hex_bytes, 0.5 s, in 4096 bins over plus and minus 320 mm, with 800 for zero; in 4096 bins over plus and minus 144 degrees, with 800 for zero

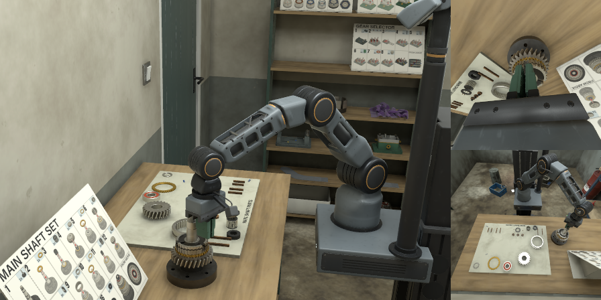R -35 646 1186, 0 100 -1, -63 0 -77, 5. Base. Camera 793, 1 34 94, 100 -2 0

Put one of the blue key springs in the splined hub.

7E57FC8A6800800800FEF800800800
